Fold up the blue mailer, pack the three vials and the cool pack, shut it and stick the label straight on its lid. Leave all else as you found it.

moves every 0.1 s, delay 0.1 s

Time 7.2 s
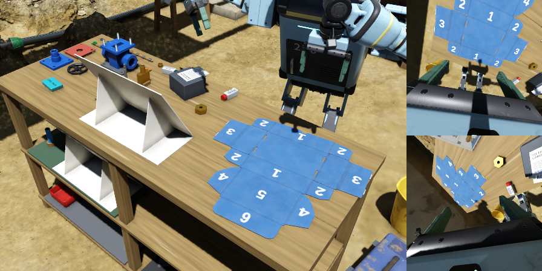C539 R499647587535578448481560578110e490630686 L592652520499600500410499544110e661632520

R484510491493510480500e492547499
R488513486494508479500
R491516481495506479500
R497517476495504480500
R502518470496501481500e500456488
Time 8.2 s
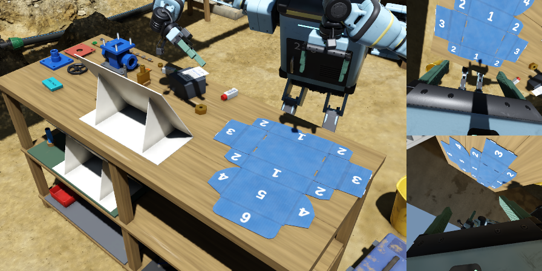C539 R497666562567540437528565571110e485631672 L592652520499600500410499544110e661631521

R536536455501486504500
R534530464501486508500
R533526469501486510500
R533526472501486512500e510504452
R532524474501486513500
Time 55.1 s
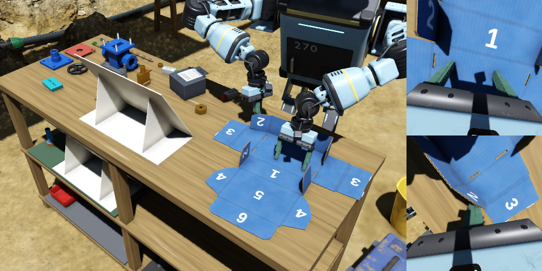C539 R550717549508596475418492443000e493642614 L575726499485597478416499554089e651639522

R509507467502484498500
R518508472502484497500
R523508479501485496500
R527506486499487494500
R529506492498490494500
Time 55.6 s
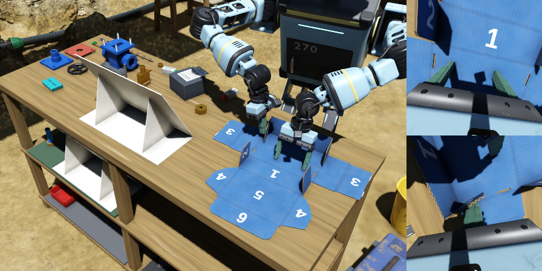C539 R556721534519597484439498421000e501647601 L575726499485597479416499554089e651639522

R527504500497495495500e505505494
R523501506497499495500e501500499
R514500505
R501501501500500500500
R482501495502500503500
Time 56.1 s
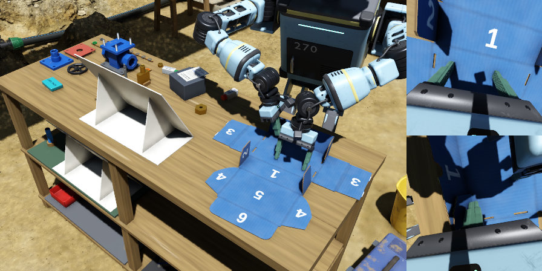C539 R569722534528594482446500416000e503650599 L575726499485597478416499554089e651639522

R466499493504500506500
R463496502505500507500
R467495510506500508524
R467495501505500508500
R465496485505500507540e505492495
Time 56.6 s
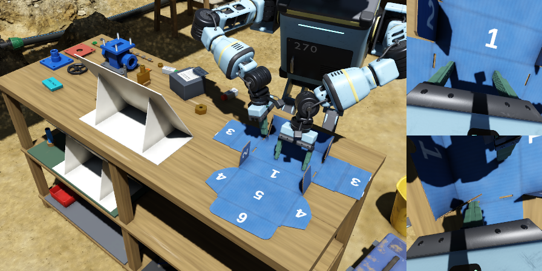C539 R555720535518598488446500416000e501648601 L575726499485597479416499554089e651639522

R465496474505500507540
R466496468505500507540
R469498465504500506540
R474500462503500506540
R481501462503500505534
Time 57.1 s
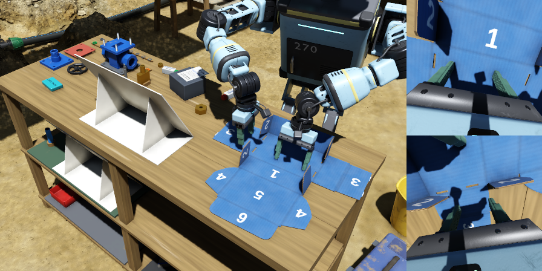C539 R537718522506600497446501416070e508647594 L575726499485597479416499554089e651639522

R490502464502500504500
R504503472501500503500e537506476
R516503481
R514501489
hold
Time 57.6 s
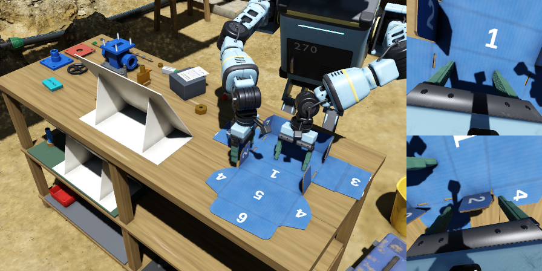C539 R535718506500600501446501416104e527651581 L575726499485597479416499554089e651639522

hold
hold
hold
R500502499
hold
hold
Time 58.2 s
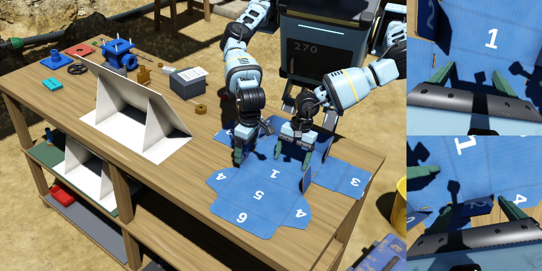C539 R536718505500600500446500416104e528652580 L575726499485597479416499554089e651639522

hold
R503498506502500499500 L500514501
R507494512503500498500 L500514499
R508488514504500498500
R509485514504500497500 L500515499
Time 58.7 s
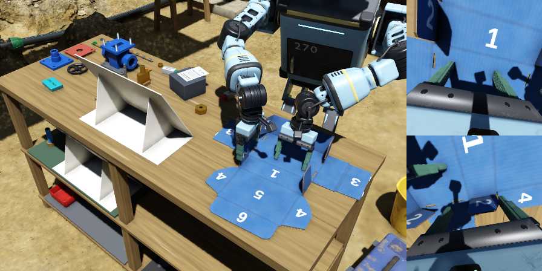C539 R538716508501600502446503416106e526650581 L575726499486597479416499554089e650639522

R512486516
R513489519503500498500
R514492521506500497500 L500515498500500499500
R515495522508499496500e495493504
R515499521507499496500
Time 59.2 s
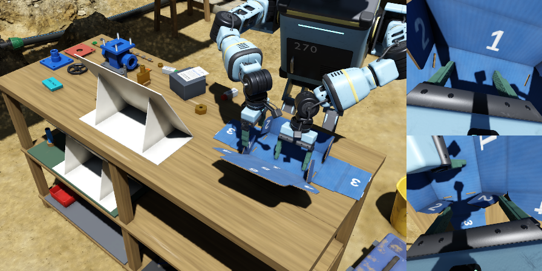C539 R544707517504600506446508416106e519644586 L575726500486597479416499554090e650640522

R515503521506500496500
R514507521
R512511519504499498495
R508513515503497499500
R504513510502495499488
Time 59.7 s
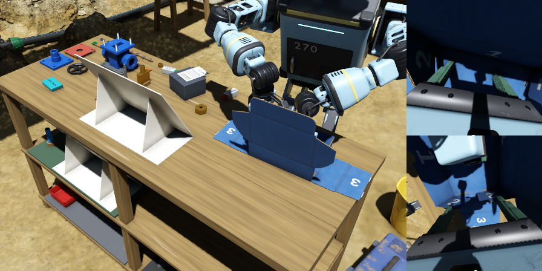C539 R551707527506599510447512416100e515641589 L575726500486597479416499554090e650640522

R501513503500497499500
R499511497499499500489
R498513496498500502500
R499513496498500502489
R498514496497500502500e500500500
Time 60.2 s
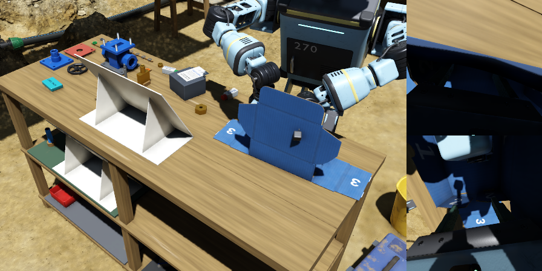C539 R550709527503600506449507414070e513641591 L575726500486597479416499554090e650640522

R499514497497500502500
R500515498498500501500
R500516500
R501517501501500500500
hold
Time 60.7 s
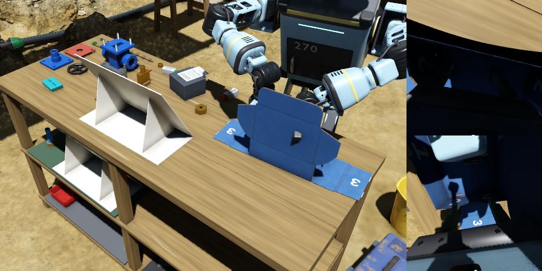C539 R550709526501600500449500414064e512640591 L575726500486597479416499554090e650640522

R501516501
hold
L501512498
L510499498501501498500
L520484497502501497500
L523475495502500498500
L520476495503500499463e519483498
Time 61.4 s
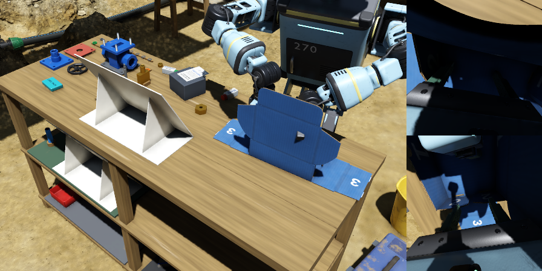C539 R550709526500600500449500414064e512640591 L579723499488597481416500555090e654637521

L519472497504500497500
L519465499505500496460
L524471495505500496465
L529482486504500497468
L534493478504500498500e526497498
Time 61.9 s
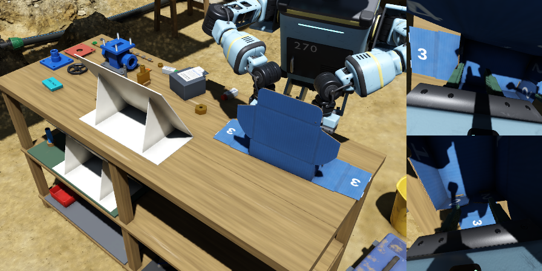C539 R550709526500600500448500414064e513640591 L591706498492599487417500555039e666628521

L537500474504500498485
L539503472503500497500
L538503472503500498491
L537507473503500498500
L536512474503500498500e517508499
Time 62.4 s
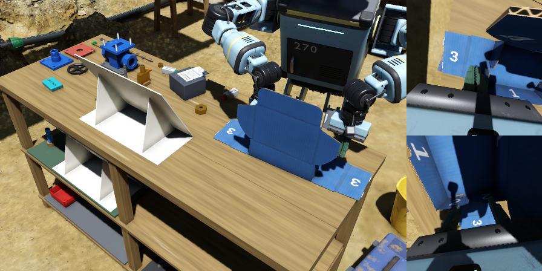C539 R550709526500600500448500414064e512640591 L612705485495600493417500555000e681630519

L533519476503500498500
L531524477502500498500
L530530478503500498500
L527529479502500498500
L516518487501500498500
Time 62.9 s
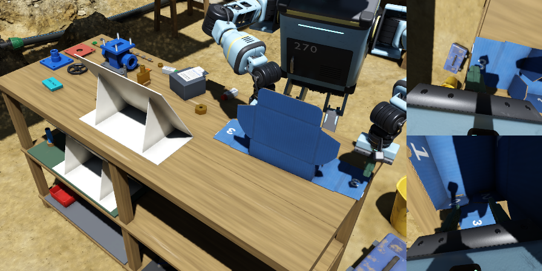C539 R550709526500600500448500414064e512640591 L631715473498600499417499555000e689638518

L505506495
hold
hold
hold
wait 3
L497512499
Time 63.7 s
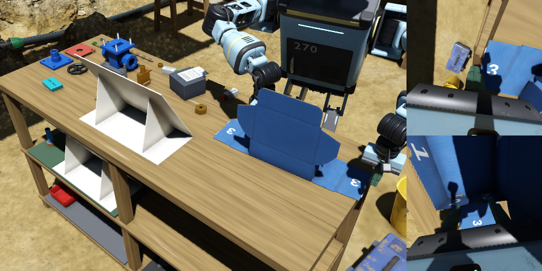C539 R550709526500600500448500414064e512640591 L635720470500600500417500555000e689641518

L496522500e493508498
L497522501e495507499
L497515501e496505499
R502516500 L494508503
R504516500 L490501505
